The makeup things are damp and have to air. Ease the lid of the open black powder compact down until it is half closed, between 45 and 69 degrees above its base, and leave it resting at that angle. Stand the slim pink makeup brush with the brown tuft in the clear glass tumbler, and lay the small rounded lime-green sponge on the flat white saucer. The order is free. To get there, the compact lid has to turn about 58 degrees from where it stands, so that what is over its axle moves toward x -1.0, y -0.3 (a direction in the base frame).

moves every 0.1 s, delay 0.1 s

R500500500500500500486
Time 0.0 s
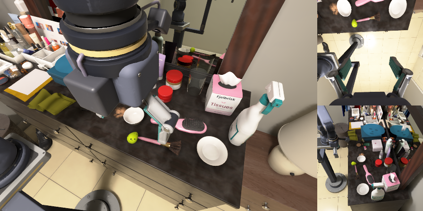C551 R490547282500600500591500458096e415486285

R497502504499500500500
R493506510498499501500
R487512519496498501500
R482517529495498502500
R478521535493498502500
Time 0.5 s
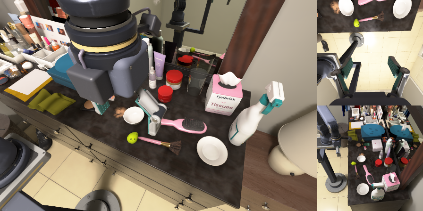C551 R486550287499600497591500459090e413485285

R475522537493497502500
R474522538493497502500
R475523538493497503500
R475523538493497503500
R475523538493497503500
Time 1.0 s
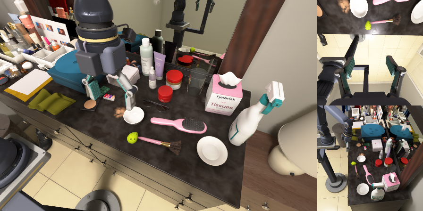C551 R473562307496598483593498464082e410485289

R475523538493498503500
R474523539493498502500
R474523539493497502500
R475522538493497503500
R475522538493497503500
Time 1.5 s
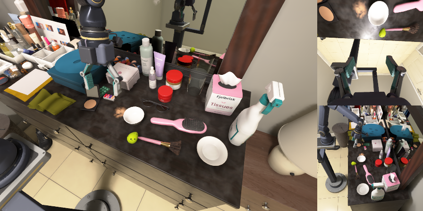C551 R458576331492594466595497470082e415488301

R475523538493497503500
R475523538494497503500
R475523538494497502500
R475523538493498502500
R475523538493498503500
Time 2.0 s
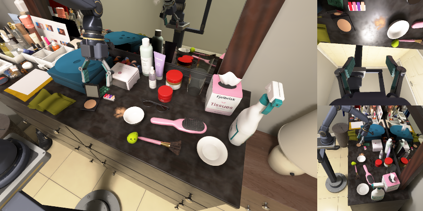C551 R445588350491589454597498476082e420497320

R475522538493497503500
R475522538493497502500
R476522537494497502500
R478521534494498503500
R482517528495498502500
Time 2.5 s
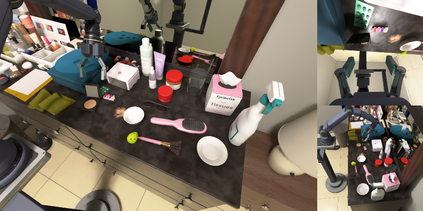C551 R430601373489580440598499481082e420516342

R487512519497498501500
R493507511
hold
R500500501500500500500
hold
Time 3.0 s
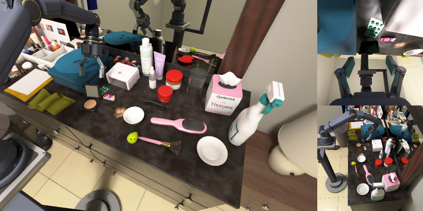C551 R425606380489577437599500483082e417529351

R501500500500500500460
R501500499500502500460
R501500499499505499460
R502500499498509498500
R503500499498512497460
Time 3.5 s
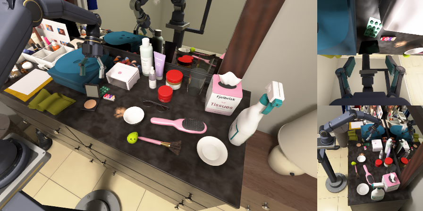C551 R425606380487576436598498478077e418529351

R503500498497514496460
R503500498497516495500
R503500498497517495500
R503500498497516495500
R503500499497516495500
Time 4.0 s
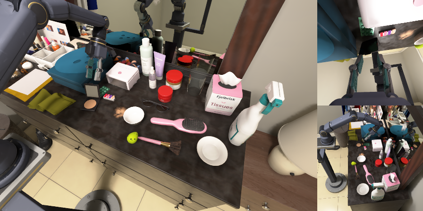C551 R427606379475574438587489451034e421531350

R504500499497517496500
R504500498497517496500
R503500498496516495500
R503500498496516495500
R503501498497517495500
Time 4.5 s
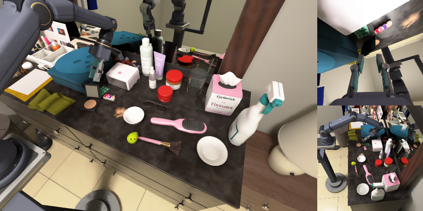C551 R429606378464573442568479430033e424531349

R503501499497517496500
R504500499497516496500
R504500498497516495500
R503500498497516495500
R503500499497516495500
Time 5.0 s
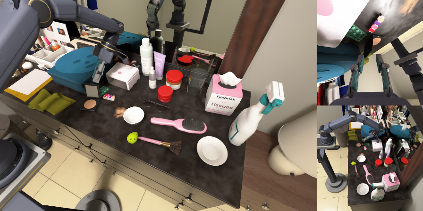C551 R431606377452574452537468413033e427528347

R504500499497517495500
R504501499497517495500
R504500499497516496500
R503500499497515496500
R503500499497515495500
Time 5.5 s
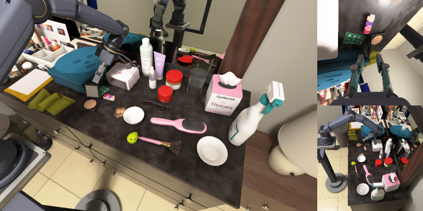C551 R433606377446576464505460408033e428525344

R503500499498512496500
R502501499499508498500
R501500499499505499500
hold
hold
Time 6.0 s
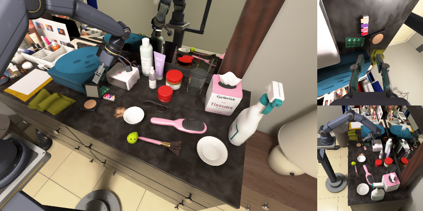C551 R434606376444578471487458410033e428522342

R500501500
R497505498
R493510496
R490513495
R489515494500500500484
R491514495
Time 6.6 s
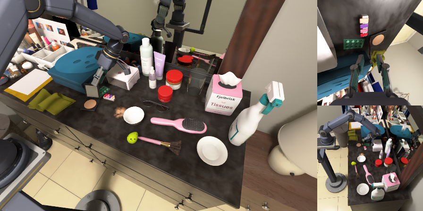C551 R432609375444578471487458410033e427522343

R493510496
R496505498
hold
hold
R501500500500500500482
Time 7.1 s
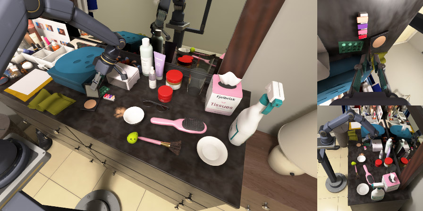C551 R428615373444578471488458410017e427522343

hold
hold
hold
hold
hold
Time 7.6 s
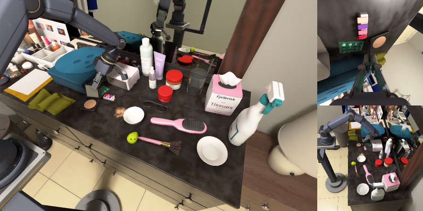C551 R428615373444578471488458410004e427522343

R499499499502500499500
R499499497505500499500
R499498495510499499500
R500497493514500498500
R499497492516500498500
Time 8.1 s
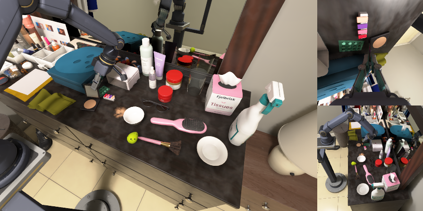C551 R428614372445580478487466407004e426518340

R499497491516500498500
R499498491516500498500
R499498491517500498500
R499499491517500498500
R498499491516499498500
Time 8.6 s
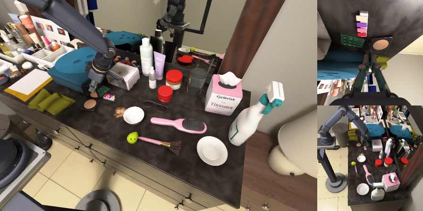C551 R427613367449586505486497401004e427506327

R499500491516499498500
R499501491517500498500
R499501491517500498500
R499501491516500498500
R499502491516500498500
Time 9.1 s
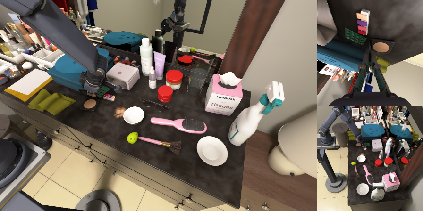C551 R426613362453582532487530405004e433501315

R499503491517499498500
R499503492515499498500
R499503495511499499500e520509482
R499502497507499499524e514507488
hold
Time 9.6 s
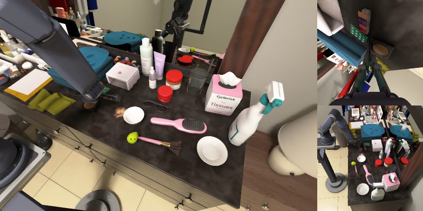C551 R426615358455572554489555417004e444504303

R500500500501500500500
hold
hold
hold
hold
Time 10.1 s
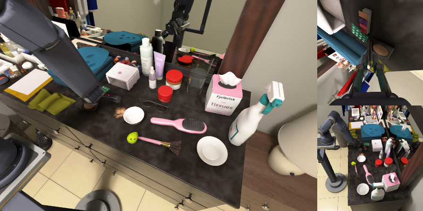C551 R426615357455570556489557419017e446504302

hold
hold
hold
R504493495
R510487489500500499526
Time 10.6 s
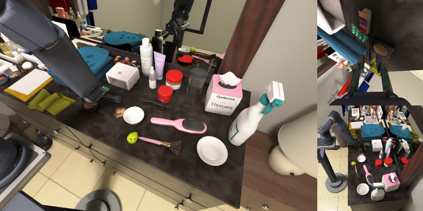C551 R426615357455570556489557419030e446504302

R517483481499497497500
R523483475497494494500
R525490475495492491500
R525497477494489489500
R525501478493488488500
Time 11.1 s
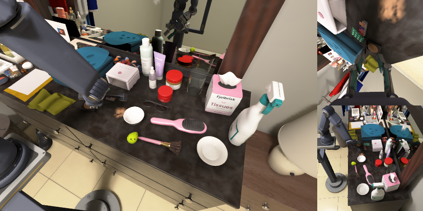C551 R437607346459577548503554416044e437496297

R525502478493488487500
R525501479494488487500
R525501479494488487500
R525501478493488487500
R525501478493488487500
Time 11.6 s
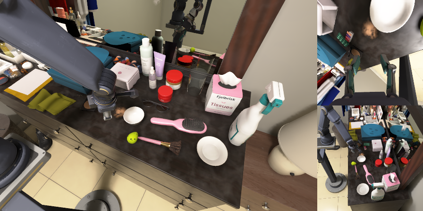C551 R451608333470591529534539414056e432494297

R525501479493489487500
R525501479493489487500
R525501479494488487500
R525501479494488487500
R524500479493489488500
